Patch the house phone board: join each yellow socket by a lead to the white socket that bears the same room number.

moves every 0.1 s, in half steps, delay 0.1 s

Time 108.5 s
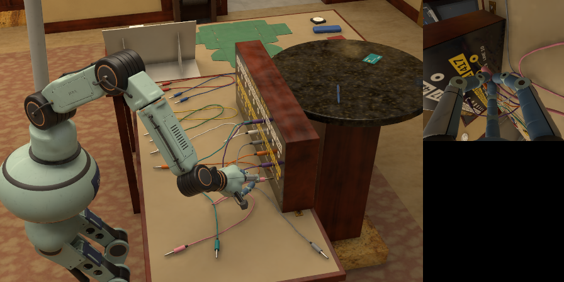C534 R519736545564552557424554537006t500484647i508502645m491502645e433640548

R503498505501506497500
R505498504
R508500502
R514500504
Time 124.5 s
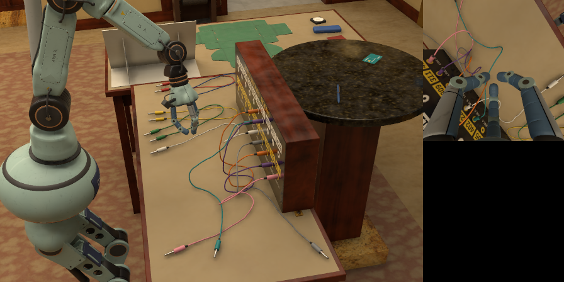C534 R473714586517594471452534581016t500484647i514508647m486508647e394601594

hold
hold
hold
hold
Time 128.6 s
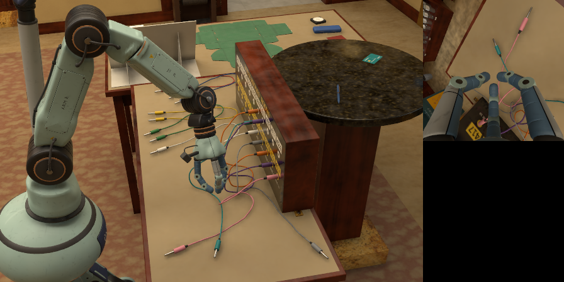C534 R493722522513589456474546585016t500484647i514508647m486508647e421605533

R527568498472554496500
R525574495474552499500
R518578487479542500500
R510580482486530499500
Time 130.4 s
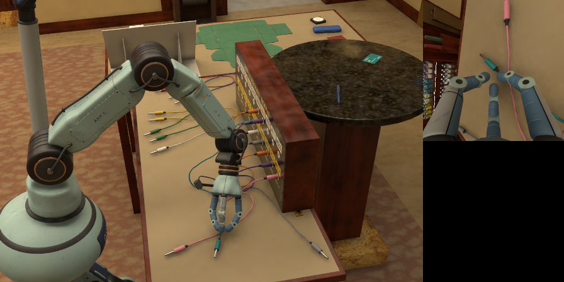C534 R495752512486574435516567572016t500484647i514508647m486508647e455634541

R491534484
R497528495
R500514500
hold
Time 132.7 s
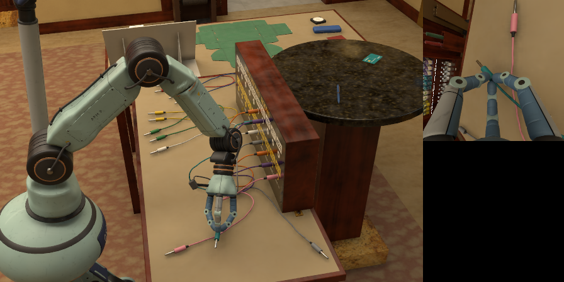C534 R493745511488574434508567573006t500484647i508501645m491501644e451628540

R496422576495442524500
R496436581494438525500
R495448582491436524500
R496456584488436523500
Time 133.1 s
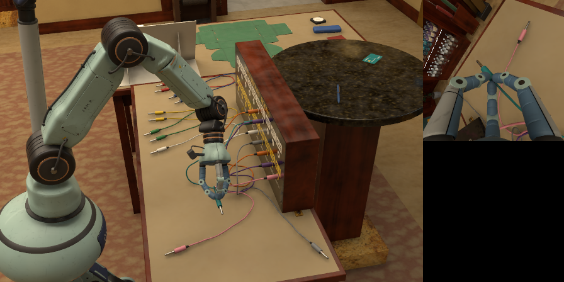C534 R492728526505571430467567566006t500484647i508501645m491501644e438617546

R493458587483434522500
R494462585482434520500
R496464584481434518500
R497464585477432516500
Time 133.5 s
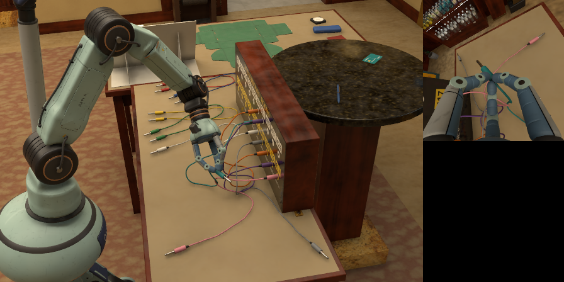C534 R492719545528566430431564533006t500484647i508501645m491501644e428613551

R500466583477434511500
R505468583475432508500
R517474580474430506500
R532482574473434502500
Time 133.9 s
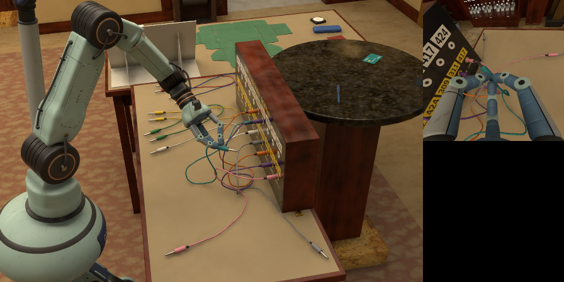C534 R493711563555558441421558483006t500484647i508501645m491501644e421610555

R556500556478444499500
R573516538485456497500
R570524517490474499500
R557524502497488499500
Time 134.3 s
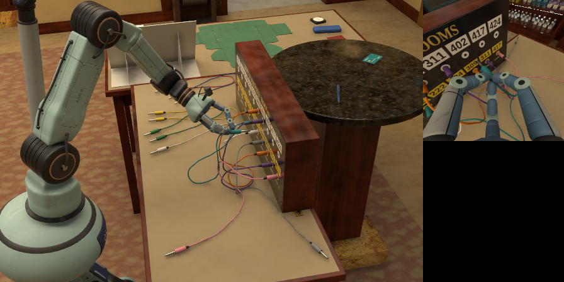C534 R504710577576550460436551443006t500484647i508501645m491501644e422612558

R535516496
R518508494
hold
R502502499
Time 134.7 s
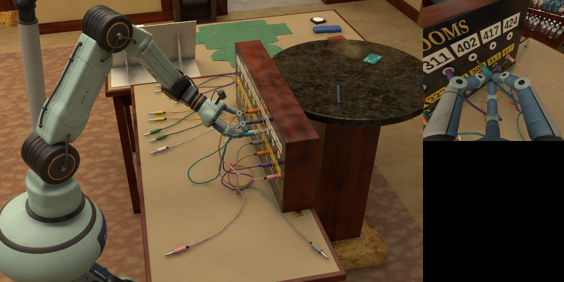C534 R512714577579550463439551439006t500484647i508501645m491501644e427615559

hold
hold
hold
R502500503499500498500
R506500506500500496500
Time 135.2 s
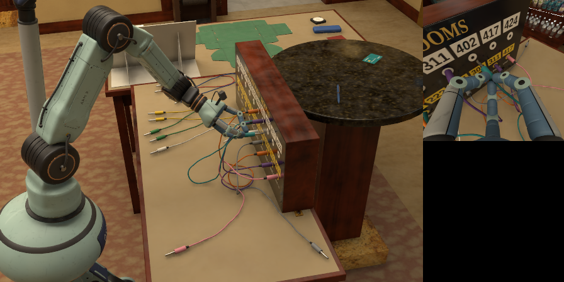C534 R513714577579550463439551439006t500484647i508501645m491501644e427615559

R509500507
R511500503
R515500503
R521500504
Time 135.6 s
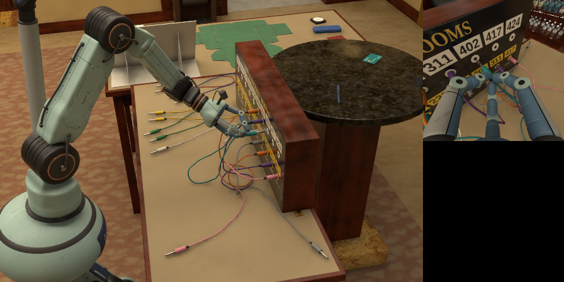C534 R514714578580548463440552439006t500484647i508501645m491501644e428616560

R524498505
R525498506
R525496506
R527496507
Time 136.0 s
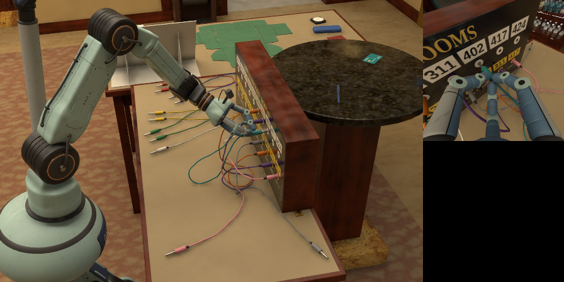C534 R519714579579548463440552439006t500484647i508502645m491502645e430618560

R529498506
R532498507i486495492m514494492
R529500506i486493492
R523502503
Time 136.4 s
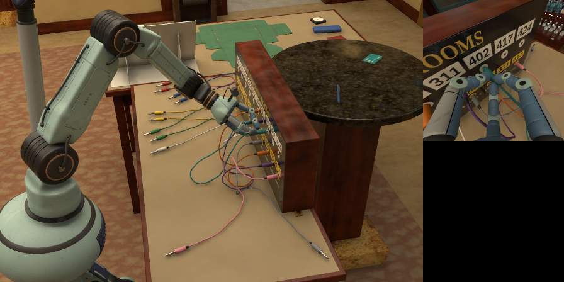C534 R523713580579548463440552439008t500485647i508505645m491505645e432619561

Ri486494492m514494492
hold
hold
R502502499i507502502m494502502
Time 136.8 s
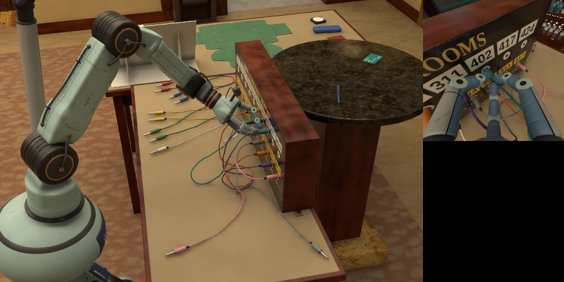C534 R524713580579548463440552439008t500485647i508506645m491506645e432620561

R491502496i508503502m493502502
R491502496i508503502m493503502
R491498501i503502501m497502501
R483492503500502500500i499500500m500500499
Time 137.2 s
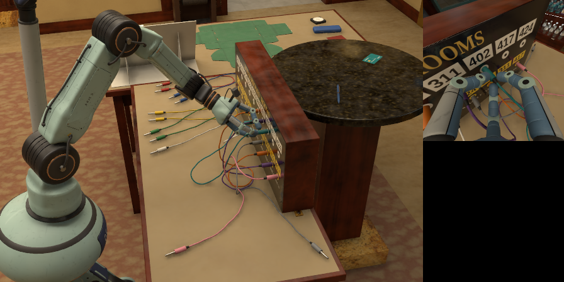C534 R523714580579548463440552439016t500485647i515508647m486508647e431619561

R471486506502504503500m501499499
R452478498512514512500
R438474485519526521500
R437478463530538531500
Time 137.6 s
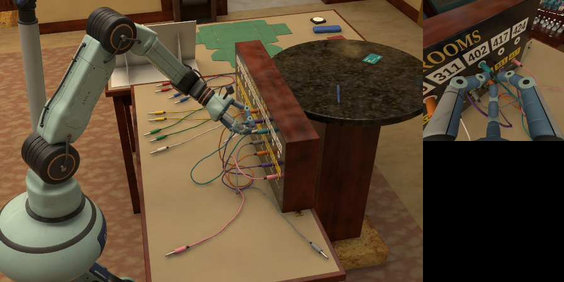C534 R517711580576552461436552443016t500485647i514508647m486508646e427616559

R445488446537544539500
R460496431541546543500
R472504421543544542500
R486512413545542541500t500499500
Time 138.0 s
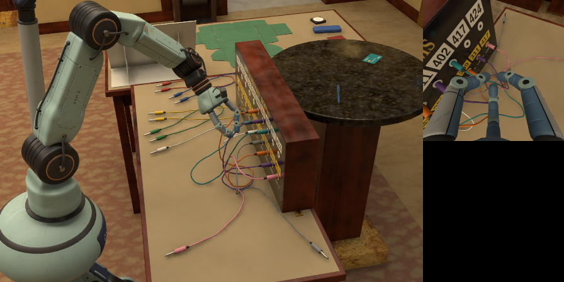C534 R504708570547578459412542478016t500485647i514508647m486508646e421608549

R499516410545538537500
R513520404544536532500
R528526400543536526500
R545532399538534517500
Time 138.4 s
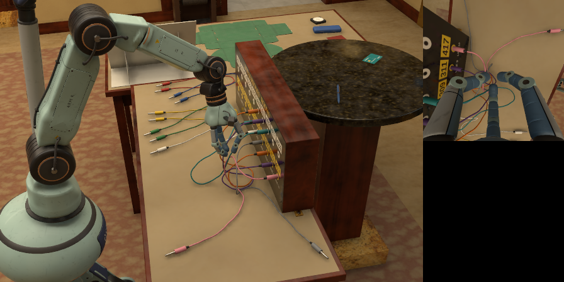C534 R502712551514597480403517516016t500484647i514508647m486508646e423607537

R560536405528530509500
R571538412520528502500
R581540420511526496500
R588540428502524492500
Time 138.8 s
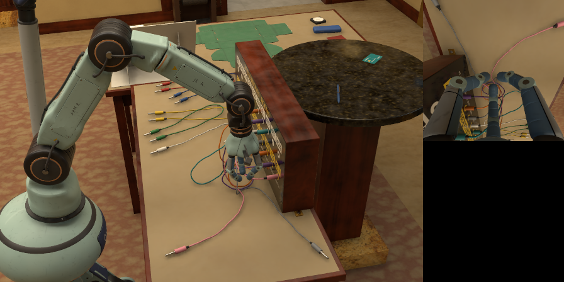C534 R514720531503600501409502541017t500484647i514508647m486508646e437614528

R592542435498524489500
R593544441493522488500
R595546444488522488500
R597548448486520487500
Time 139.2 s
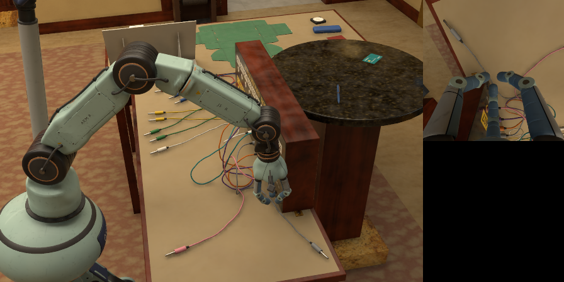C534 R534729516509600501418507556017t500484647i514508647m486508646e451626522

R599554451483518487500
R590556459484516488500
R581558464484514488500
R559550475488510491500
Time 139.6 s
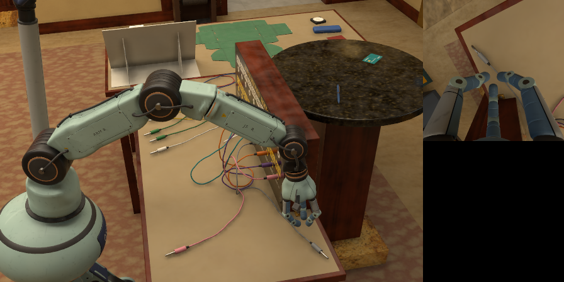C534 R554740504516598489427519566017t500484647i514508647m486508646e464645519

R539540484491504493500
R521526492
R508514498
R503506501
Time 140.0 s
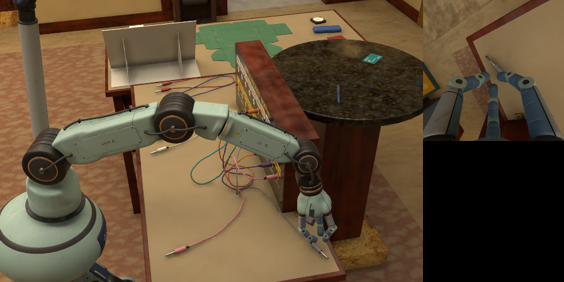C534 R563749499519597482431526567017t500484647i514508647m486508646e470659518

hold
hold
hold
hold
Rt500477500i504502500m496503501
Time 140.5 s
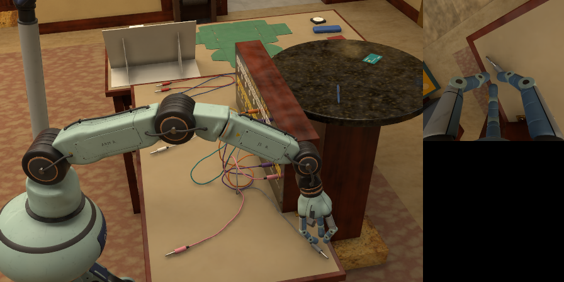C534 R564750499519596482431526567017t500484647i514508647m486508646e470659518

Rt500475500m496503500
Rt500473499
hold
hold
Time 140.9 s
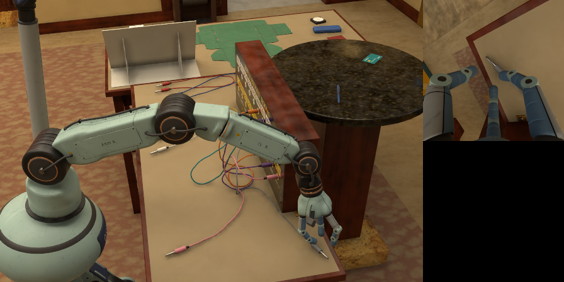C534 R564750499519596482431526567041t500456647i517510647m482510646e470659518

hold
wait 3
R495504496498512501500
R490512492499524503500
R490530492501522502500
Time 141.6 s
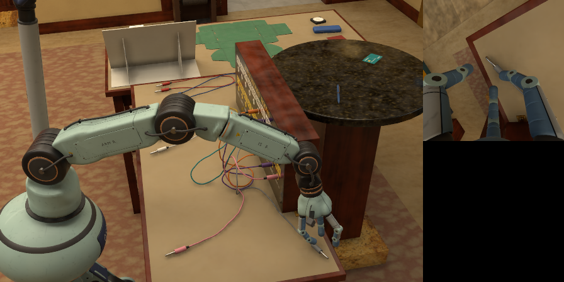C534 R563750499519596481433527569044t500451646i518510647m482511646e470659518

R494542494500516500500
R498534497
R500520500500502500500
R500508500
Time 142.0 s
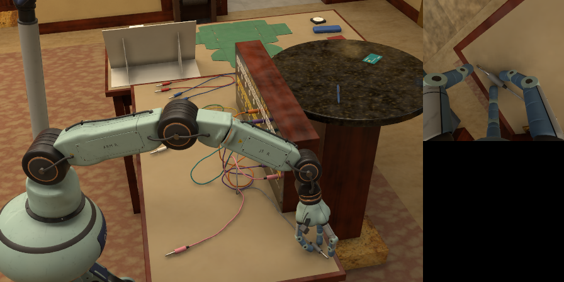C534 R562757497515597479442526577044t500451646i517510647m482511646e472664518

Ri502502500m500500501
Ri503504500m500501501
Ri503505501m500502502
Ri492498501m509496501
Ri481490494m518490494
hold
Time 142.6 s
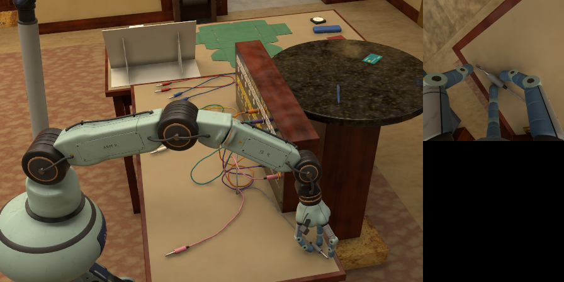C534 R562757498516597479442526577043t500451646i518510646m484509647e472664518

Ri489496495m510497496
Ri490500497m510502497
hold
hold
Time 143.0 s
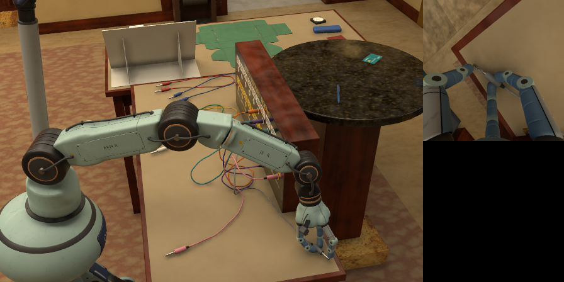C534 R562758497515597479442526577033t500451646i512504646m488503646e472664518

hold
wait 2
R500498500
R497494499
R489488497
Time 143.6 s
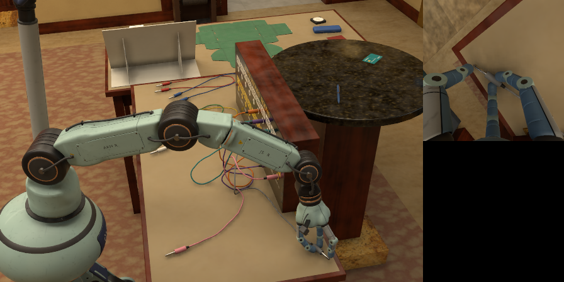C534 R562757497515597479442526577034t500452646i513505647m488504647e472664518

R482482497
R475482496
R475484496
R479488496
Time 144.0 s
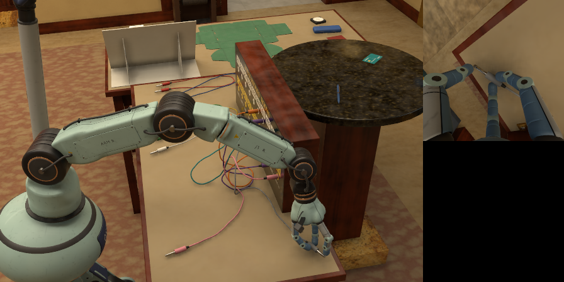C534 R557754497515597479442526577034t500452646i513505647m488505647e469657518

R485494497
R490498499
R495496499
hold
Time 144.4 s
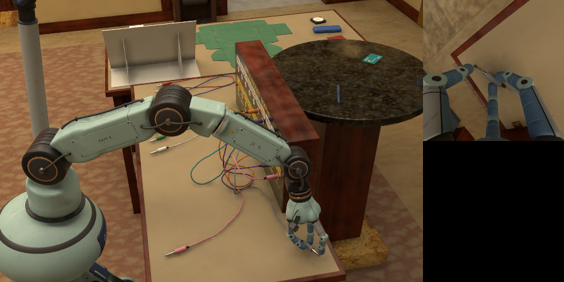C534 R554753496515597479442526577034t500452646i513505647m488505647e468653518

R500500500
hold
hold
hold
R493500500500502500500
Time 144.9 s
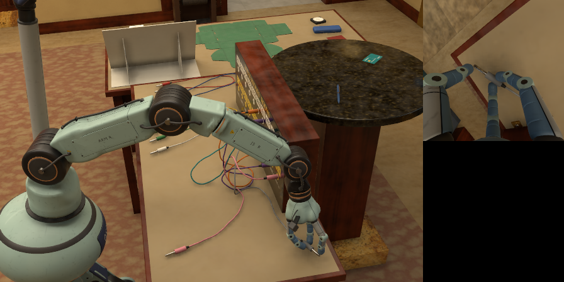C534 R554752496515597479442526577034t500452646i513505647m488505647e467652518

R483498498500504500500
R467496496500508500500
R453496495500514500500
R446496495500516500500
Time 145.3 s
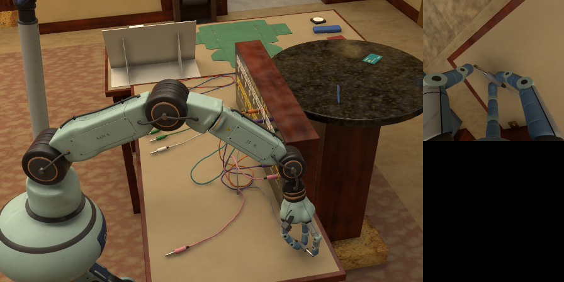C534 R549752496514597478446526580034t500452646i513505647m488505647e466649518

R441496495500516500500
R439500494501518502500
R436502493501518502500
R439506494500518500500
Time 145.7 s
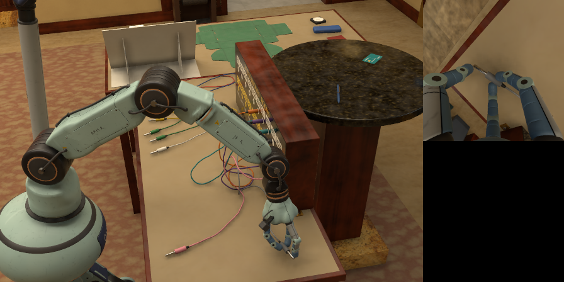C534 R536752494512597477456526586034t500452646i513505647m488505647e461639518

R439508494500518500500
R444512496501516502500
R450516494501514502500
R463520496500510500500
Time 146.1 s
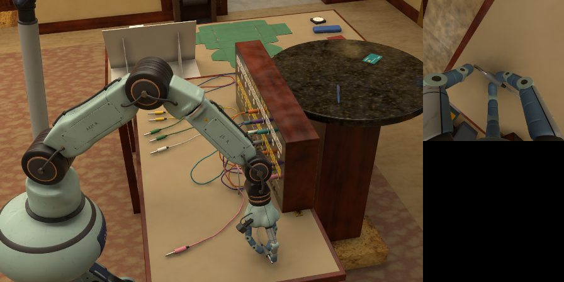C534 R524754493509597476467526591034t500452646i513505647m488505647e456633518

R478518499500506500500
R490514499
R497508499
hold
